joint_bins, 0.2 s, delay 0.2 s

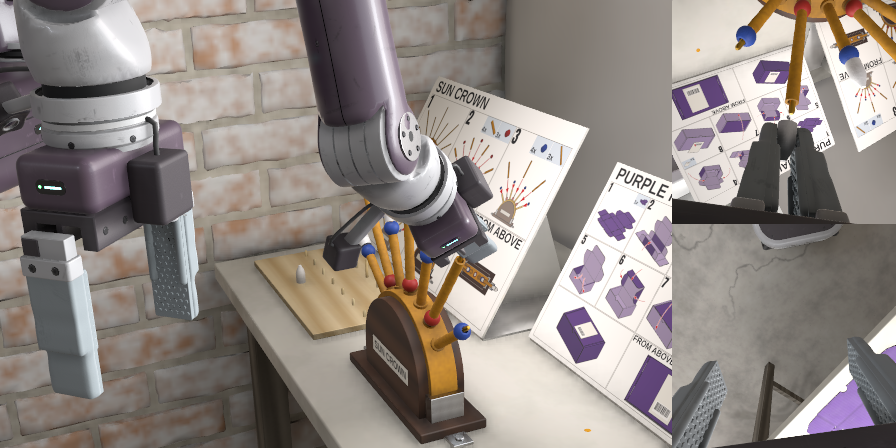R joints -17 20 19 126 0 15 17, 334 -105 1074, 0 0 -100, 0 100 0, 94. L joints -12 43 40 86 98 -52 -63, 447 287 1001, 17 77 -62, -54 60 59, 13. Torso joints 875. Base. Camera 653 -516 1317, -37 86 -34, 92 38 -5

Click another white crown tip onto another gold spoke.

128 128 128 128 128 128 128 255 129 128 130 128 125 128 130 19 128 128 128 128
